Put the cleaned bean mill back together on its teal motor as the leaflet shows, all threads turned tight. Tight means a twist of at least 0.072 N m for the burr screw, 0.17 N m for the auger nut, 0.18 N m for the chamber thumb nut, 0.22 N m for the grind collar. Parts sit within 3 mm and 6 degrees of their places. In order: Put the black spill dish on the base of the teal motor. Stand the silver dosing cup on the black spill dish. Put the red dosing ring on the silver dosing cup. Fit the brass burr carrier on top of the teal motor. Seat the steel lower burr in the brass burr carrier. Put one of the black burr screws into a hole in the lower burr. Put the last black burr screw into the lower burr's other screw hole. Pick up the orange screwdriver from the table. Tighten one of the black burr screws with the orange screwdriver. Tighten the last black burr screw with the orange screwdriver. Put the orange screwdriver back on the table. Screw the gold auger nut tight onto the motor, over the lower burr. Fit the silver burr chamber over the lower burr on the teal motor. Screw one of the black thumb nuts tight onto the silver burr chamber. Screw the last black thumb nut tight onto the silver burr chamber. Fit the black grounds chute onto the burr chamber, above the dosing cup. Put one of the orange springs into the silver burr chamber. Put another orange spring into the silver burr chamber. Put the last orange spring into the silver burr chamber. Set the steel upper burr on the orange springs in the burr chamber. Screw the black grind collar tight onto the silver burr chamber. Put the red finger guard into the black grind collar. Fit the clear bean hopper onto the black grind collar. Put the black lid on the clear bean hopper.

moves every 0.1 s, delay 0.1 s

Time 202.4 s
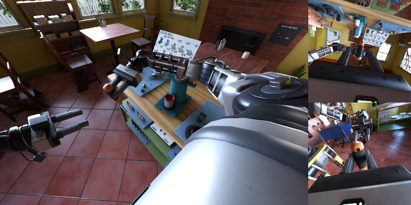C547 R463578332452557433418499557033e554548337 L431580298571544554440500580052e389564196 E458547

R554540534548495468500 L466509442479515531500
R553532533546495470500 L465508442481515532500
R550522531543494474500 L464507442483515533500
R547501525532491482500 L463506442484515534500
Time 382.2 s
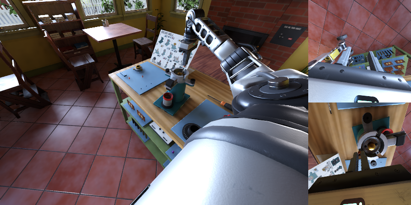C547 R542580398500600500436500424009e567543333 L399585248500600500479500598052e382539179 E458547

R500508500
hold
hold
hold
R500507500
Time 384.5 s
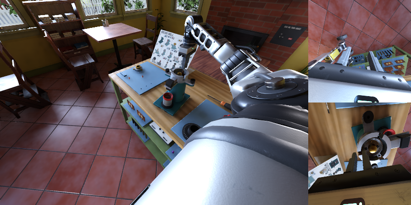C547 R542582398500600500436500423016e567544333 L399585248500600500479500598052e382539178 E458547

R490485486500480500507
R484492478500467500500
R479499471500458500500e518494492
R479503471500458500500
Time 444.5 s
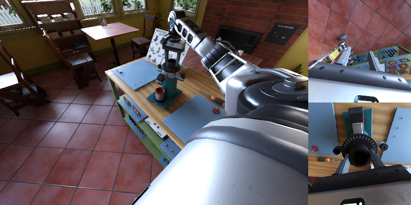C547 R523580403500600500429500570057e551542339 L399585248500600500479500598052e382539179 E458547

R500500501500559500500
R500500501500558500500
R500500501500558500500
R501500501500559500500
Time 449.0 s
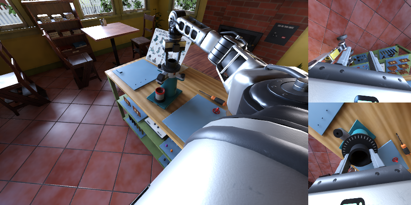C547 R523580403499600500598501519057e556536339 L399585248500600500479500598052e382539179 E458547

hold
R500500500500524499500
R500500500500549499500
R500500500499558500500
R500500500499558500500
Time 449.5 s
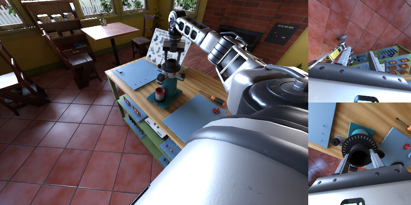C547 R523580403500600500593500462057e555537339 L399585248500600500479500598052e382539179 E458547

R499500500500558500500
R499500500500558500500e497505500
R499500500500558500500
R499500501500559500500
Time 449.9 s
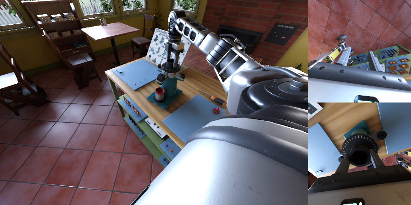C547 R523581403500600500519500402057e554539339 L399585248500600500479500598052e382539179 E458547

R499500501500559500500
R499500501500558500500
R499500501500558500500
R499500501500558500500
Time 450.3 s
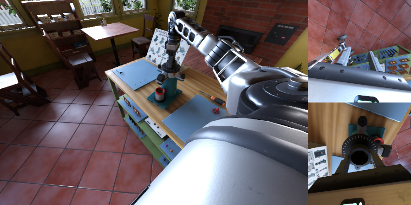C547 R523581403500600500436501423057e554539339 L399585248500600500479500598052e382539179 E458547

R499500501500558500500
R500500501500558500500
R500500501500558501500
R500500501500559501500
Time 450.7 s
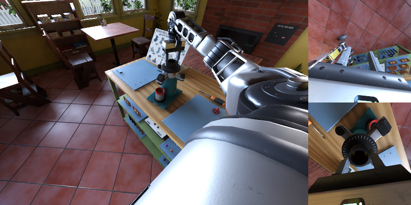C547 R524581403501600500400501501057e553540339 L399585248500600500479500598052e382539179 E458547

R500500501500559501500e495506501
R500500501500558501500
R500500501500558500500
R500500501500558500500
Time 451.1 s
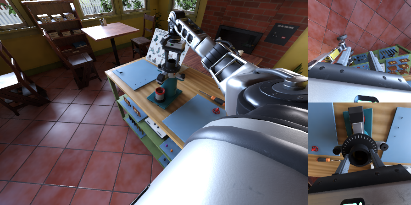C547 R524581403500600500429501570057e551542339 L399585248500600500479500598052e382539179 E458547

R500500501501558500500
R500500501501559500500
R500500501501559500500
R500500501501558500500
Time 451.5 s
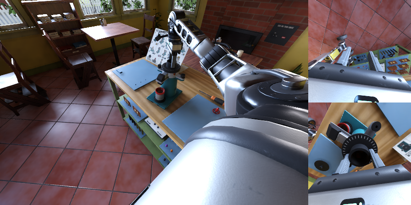C547 R524581403500600500510500600057e550544339 L399585248500600500479500598052e382539179 E458547

R500500501501558500500
R500500500500554500500
R500500500500534500500
hold
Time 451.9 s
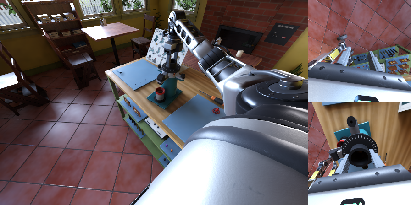C547 R524581403500600500574500567057e549545338 L399585248500600500479500598052e382539179 E458547

R500500501500502500500
hold
hold
R500500500500500500511
hold
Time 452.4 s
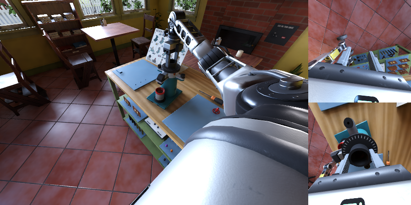C547 R523581403500600500575500567068e549545338 L399585248500600500479500598052e382539179 E458547

hold
hold
R500500500500496500500
R500500501500475500500e498500500
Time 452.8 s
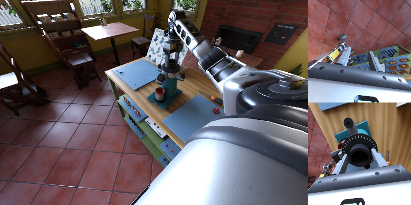C547 R524581403500600500570500572068e549545338 L399585248500600500479500598052e382539179 E458547

R500500501501453500500
R500500500500443500500
R501500500500441499500
R500500500500440500500
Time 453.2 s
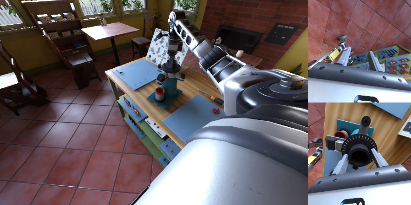C547 R524581403500600500492500600068e550544339 L399585248500600500479500598052e382539179 E458547

R499500500500440500500
R500500501500441500500
R500500500500441500500
R500500500500441500500
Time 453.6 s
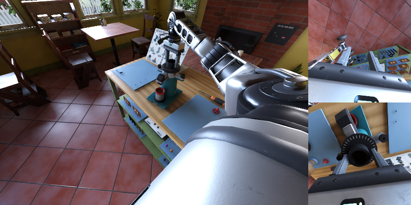C547 R524581403500600500417500555068e552542339 L399585248500600500479500598052e382539178 E458547

R499500500500441500500
R500500500500441500500
R500500500500441501500
R500499500500441500500
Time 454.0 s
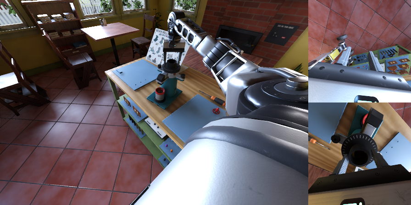C547 R523581403500600500402500481068e553540339 L399585248500600500479500598052e382539179 E458547

R499500500500441500500
R499500500500441500500e500500500
R500500500500441500500
R500500500500441500500
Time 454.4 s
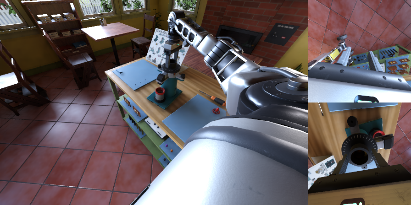C547 R523581403500600500454500411068e553539339 L399585248500600500479500598052e382539178 E458547

R500500500500441500500
R500500499500441500500
R500500499500440500500
R501500500500440500500
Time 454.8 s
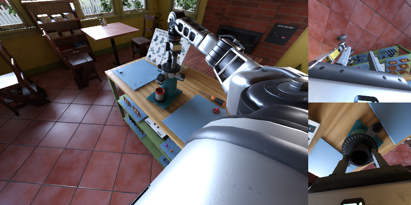C547 R523581403500600500540500409068e555538339 L399585248500600500479500598052e382539179 E458547

R500500500500445500493
R500500500500466500500
R500500500500488500493
hold
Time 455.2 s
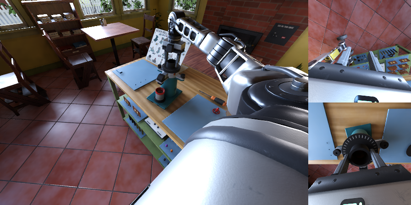C547 R523581403500600500581500442057e555537339 L399585248500600500479500598052e382539179 E458547

R500500501500501500493
hold
R500500501500500500493
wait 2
R500500501500523500500
